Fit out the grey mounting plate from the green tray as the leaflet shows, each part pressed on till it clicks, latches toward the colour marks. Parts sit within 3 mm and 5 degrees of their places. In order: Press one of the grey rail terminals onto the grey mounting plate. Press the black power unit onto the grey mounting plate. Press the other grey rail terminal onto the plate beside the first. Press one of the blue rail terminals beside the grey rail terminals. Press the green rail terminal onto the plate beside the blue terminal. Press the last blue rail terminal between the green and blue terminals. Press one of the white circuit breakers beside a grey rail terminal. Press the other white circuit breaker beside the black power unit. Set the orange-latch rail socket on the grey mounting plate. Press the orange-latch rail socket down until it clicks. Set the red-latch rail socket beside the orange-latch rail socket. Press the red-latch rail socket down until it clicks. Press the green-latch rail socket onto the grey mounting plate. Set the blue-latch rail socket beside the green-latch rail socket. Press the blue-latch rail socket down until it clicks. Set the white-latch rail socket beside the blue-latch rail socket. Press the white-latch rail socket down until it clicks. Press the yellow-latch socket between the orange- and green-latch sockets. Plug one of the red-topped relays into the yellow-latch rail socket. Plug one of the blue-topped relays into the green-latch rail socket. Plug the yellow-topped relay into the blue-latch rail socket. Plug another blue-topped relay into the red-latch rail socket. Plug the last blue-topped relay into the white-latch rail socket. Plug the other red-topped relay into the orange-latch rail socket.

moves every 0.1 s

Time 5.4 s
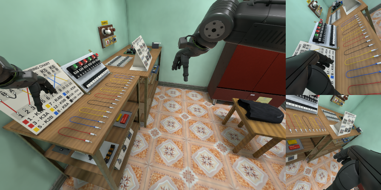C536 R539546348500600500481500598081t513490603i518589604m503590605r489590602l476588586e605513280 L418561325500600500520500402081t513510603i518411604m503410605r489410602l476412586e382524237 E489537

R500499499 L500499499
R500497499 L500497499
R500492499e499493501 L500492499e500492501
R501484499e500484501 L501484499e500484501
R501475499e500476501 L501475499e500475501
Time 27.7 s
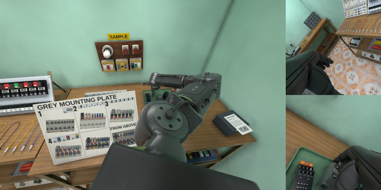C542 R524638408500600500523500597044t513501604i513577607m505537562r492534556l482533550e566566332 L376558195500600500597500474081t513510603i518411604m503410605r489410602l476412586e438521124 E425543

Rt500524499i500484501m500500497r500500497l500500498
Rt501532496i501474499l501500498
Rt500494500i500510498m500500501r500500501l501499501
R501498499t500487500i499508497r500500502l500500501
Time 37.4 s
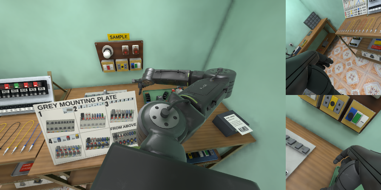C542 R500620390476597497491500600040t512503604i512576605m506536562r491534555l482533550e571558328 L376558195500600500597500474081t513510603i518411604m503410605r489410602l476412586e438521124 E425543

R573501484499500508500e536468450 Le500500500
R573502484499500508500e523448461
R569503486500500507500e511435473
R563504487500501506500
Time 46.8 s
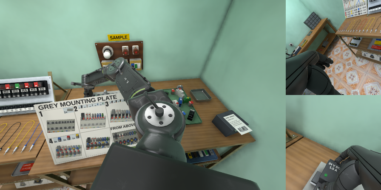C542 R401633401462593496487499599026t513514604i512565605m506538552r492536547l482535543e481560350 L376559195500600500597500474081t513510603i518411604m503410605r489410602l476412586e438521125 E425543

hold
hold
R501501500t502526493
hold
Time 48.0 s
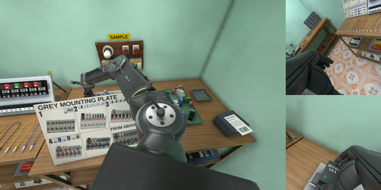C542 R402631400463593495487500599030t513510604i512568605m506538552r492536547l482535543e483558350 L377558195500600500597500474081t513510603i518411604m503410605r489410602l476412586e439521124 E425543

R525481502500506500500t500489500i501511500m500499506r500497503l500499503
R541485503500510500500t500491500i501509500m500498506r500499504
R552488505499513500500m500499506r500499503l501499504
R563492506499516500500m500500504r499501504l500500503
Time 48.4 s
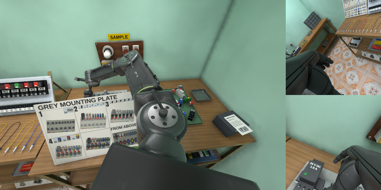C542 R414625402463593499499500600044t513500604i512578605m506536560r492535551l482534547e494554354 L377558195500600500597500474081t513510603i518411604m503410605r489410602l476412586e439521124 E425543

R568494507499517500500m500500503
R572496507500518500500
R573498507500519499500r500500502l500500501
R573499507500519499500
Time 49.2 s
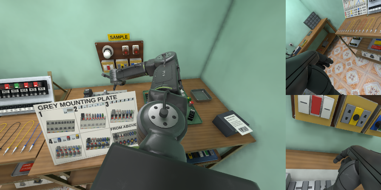C542 R457624407465593513536500593045t513500604i513578605m506536562r491534555l481534549e529555354 L376558195500600500597500474081t513510603i518411604m503410605r489410602l476412586e439521124 E425543

R573499507500519499500e545506486
R573500507500519499500e543507484
R573501507499519499500
R573501507499519499500
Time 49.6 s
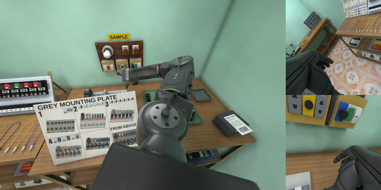C542 R483624410470593521557500582045t513500604i513578605m506536562r491534555l481534549e544557349 L376558195500600500597500474081t513510603i518411604m503410605r489410602l476412586e439521124 E425543

R573500507500519500500
R573499507500519500500
R573499507500519500500e532503479
R572499507500519499500e528503480
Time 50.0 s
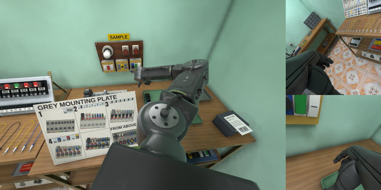C542 R506624413474593526573501568045t513500604i513578605m506536562r491534555l481534549e555557342 L376558195500600500597500474081t513510603i518411604m503410605r489410602l476412586e439521124 E425543

R572500507500519499500e525503481
R572500507500519499500e522501482
R572500508500519500500e519501484
R572499508500519500500e518501483
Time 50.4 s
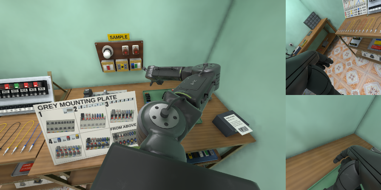C542 R530624416481593530586501552045t513500604i513578605m506536562r491534555l481534549e563558336 L376558195500600500597500474081t513510603i518411604m503410605r489410602l476412586e438521124 E425543

R572499508500519500500
R572499507500519499500
R572501507500519499500
R572501507500519499500
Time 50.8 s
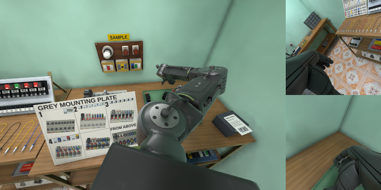C542 R553625419488593533595501533045t513500604i513578605m506536562r491534555l481534549e567559332 L376559195500600500597500474081t513510603i518411604m503410605r489410602l476412586e438521124 E425543

R571502507501518499500
R565503507501517499500
R558505506501515499500
R542509504500511500500
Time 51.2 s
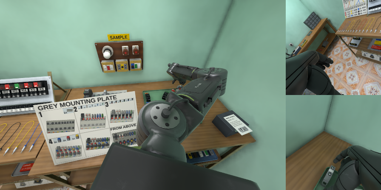C542 R574626421494593535599500515045t513500604i513578605m506536562r491534555l481534549e567560332 L376559195500600500597500474081t513510603i518411604m503410605r489410602l476412586e438521124 E425543

R528512502500507500500
R514511501500504500500
hold
hold
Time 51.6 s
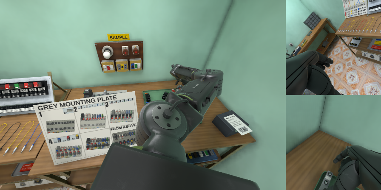C542 R579630422496593535600501510045t513500604i513578605m506536562r491534555l481534549e566562333 L376559195500600500597500474081t513510603i518411604m503410605r489410602l476412586e438521124 E425543

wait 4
R499499499
hold
hold
hold
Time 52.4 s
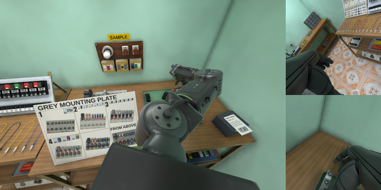C542 R578630422496593535600501510045t513500604i513578605m506536562r491534555l481534549e566562333 L376559195500600500597500474081t513510603i518411604m503410605r489410602l476412586e438521124 E425543

R500504499
R501509500
R501516500
R501521500
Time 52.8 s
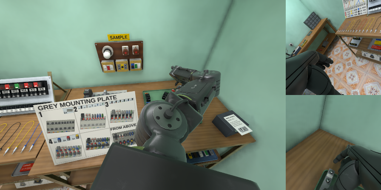C542 R579632422496593535600501510045t513500604i513578605m506536562r491534555l481534549e565564334 L376559195500600500597500474081t513510603i518411604m503410605r489410602l476412586e438521124 E425543

R500522499
R500519499
R500512499
hold
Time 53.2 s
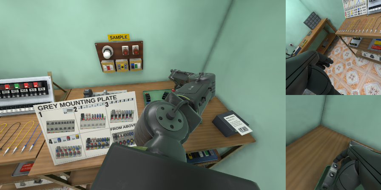C542 R579639422496593535600500510045t513500604i513578605m506536562r491534555l481534549e562567335 L376559195500600500597500474081t513510603i518411604m503410605r489410602l476412586e438521124 E425543

hold
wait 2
Rt500505500i500495500l501499501
hold
Rt500505500i500495500
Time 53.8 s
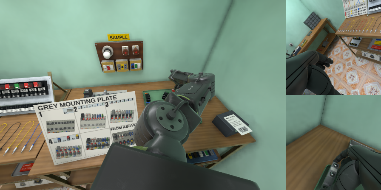C542 R579639422496593535600500510040t513503604i513574605m506536562r491534556l482533550e562567335 L376559195500600500597500474081t513510603i518411604m503410605r489410602l476412586e438521124 E425543

Rt500504500i500495500
Rt500504500i500495500
Rt500504500i500495500
Rt500504500i500498500
Rt500504500i500494500
Rt501514499i501485498m500500498r500500498l500500498
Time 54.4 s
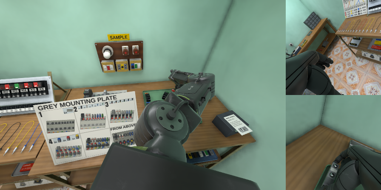C542 R579639422496593535600501510032t512508604i512569605m506536562r491534556l482533550e562567335 L376559195500600500597500474081t513510603i518411604m503410605r489410602l476412586e438521124 E425543

Rt501522497i502476496m500500497
R500496499t502524496i503476495r500500497l501500498
R500490499t502527495i503475494m500500497l501501498
R499481498m500500497r500500498
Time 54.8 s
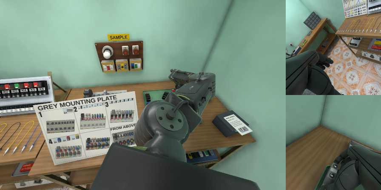C542 R578638422496593535600501510031t513509604i513567605m506536558r491534553l482533547e562567335 L376559195500600500597500474081t513510603i518411604m503410605r489410602l476412586e438521124 E425543

R495472498501498499500r500500498l500500498
R484467496501494499500m500500497r500500498l500500498
R468468495500489500500
R452473493500484500500t502526495m500500498r500500498l500501498
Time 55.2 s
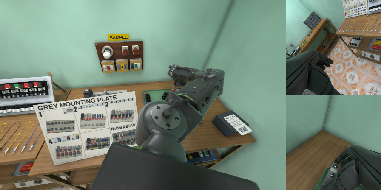C542 R572629421494593535599500517031t513509605i512567605m506536555r491534550l482534545e566561333 L376559195500600500597500474081t513510603i518411604m503410605r489410602l476412586e438521124 E425543

R440480492500480500500
R432486491500477500500m500501499r500501498l500501498
R429491491500476501500e501496500
R428495490500475501500
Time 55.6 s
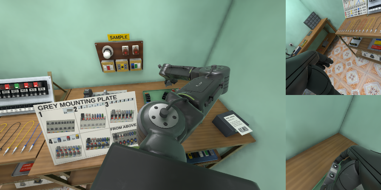C542 R551624419486593533592500540031t513509605i512567605m506537554r492534548l482535543e568557331 L376559195500600500597500474081t513510603i518411604m503410605r489410602l476412586e438521124 E425543

R427497490500475501500
R427498490500475501500m500501499r500501499
R427499490500475500500
R427499491500475500500
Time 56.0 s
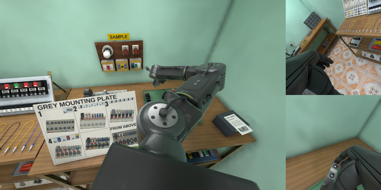C542 R527623416478593528577499563032t513509605i512567605m506538553r492535548l482535543e566556334 L376558195500600500597500474081t513510603i518411604m503410605r489410602l476412586e438521124 E425543

R427499491500475501500
R428499491499475501500e481501516
R428499490499475501500e477502518
R428499490500475500500e474502519
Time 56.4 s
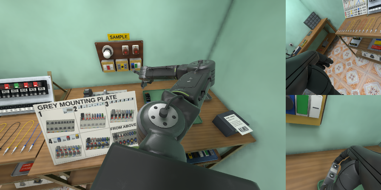C542 R503623413471594520557500582032t513509605i512567605m506538553r492535547l482535543e560556339 L376558195500600500597500474081t513510603i518411604m503410605r489410602l476412586e438521124 E425543

R428499490500475500500e471500520
R428498491500475501500e469499520
R428499491500475501500e467499519
R428499491500476501500
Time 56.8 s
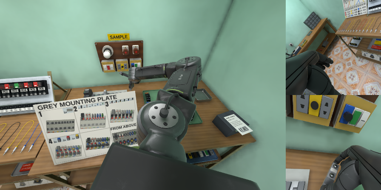C542 R480624410467594511532500595032t513509605i512567605m506538553r492535547l482535543e550556346 L376558195500600500597500474081t513510603i518411604m503410605r489410602l476412586e439521124 E425543

R428500491500476501500
R428502491500476500500
R429504491500476500500
R432507491500477501500
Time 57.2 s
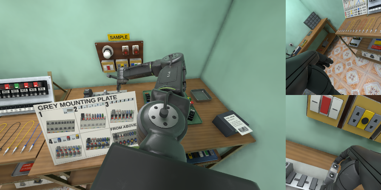C542 R456625407465594502506501600032t513509605i512567605m506538553r492535547l482535543e536555352 L376559195500600500597500474081t513510603i518411604m503410605r489410602l476412586e439521124 E425543

R439511492500479501500
R452516494501484501500
R470520496501489501500
R485519497
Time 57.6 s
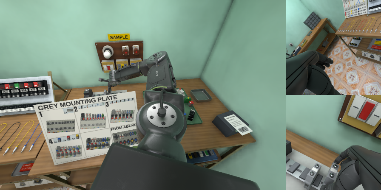C542 R441631406465593495488500599032t513509605i512567605m506538553r492535547l482535543e522555355 L376559195500600500597500474081t513510603i518411604m503410605r489410602l476412586e439521124 E425543

hold
R499505499
R500500499500500500500t501526495r500501499
hold
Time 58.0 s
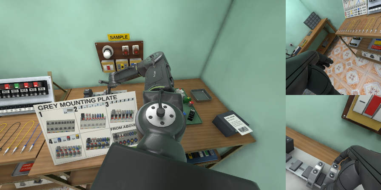C542 R440633405464593495487500599032t512509605i512567605m506538553r492536547l482535543e519556355 L376559195500600500597500474081t513510603i518411604m503410605r489410602l476412586e439521124 E425543

R501499499
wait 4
R501498499
hold
hold
hold
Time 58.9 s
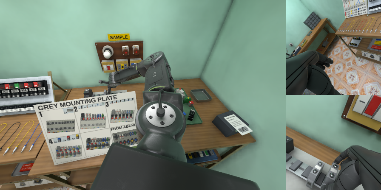C542 R441633405465593495487501599032t512509604i512567605m506538553r492536547l482535543e519556355 L376559195500600500597500474081t513510603i518411604m503410605r489410602l476412586e439521124 E425543

R501499499t501528494i503473493
R501500500t502530493i504471492
R500501500499500499500
R500503500
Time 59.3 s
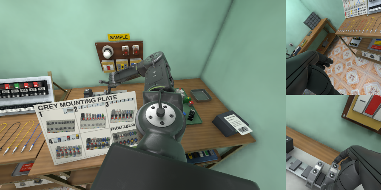C542 R440633406465594494487501599031t512509604i514567605m506538553r492536547l482535543e519556355 L376559195500600500597500474081t513510603i518411604m503410605r489410602l476412586e439521124 E425543

R500504499
R501505499
R501506499
R501506499
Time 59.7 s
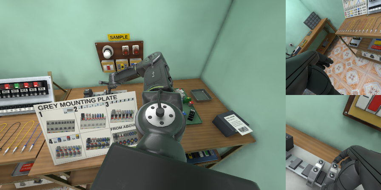C542 R440636406465594494487502599031t511509604i514567605m506538553r492536547l482535543e518556356 L376559195500600500597500474081t513510603i518411604m503410605r489410602l476412586e439521124 E425543

R501506499
R501506499
R501507500
R501509500t504530493
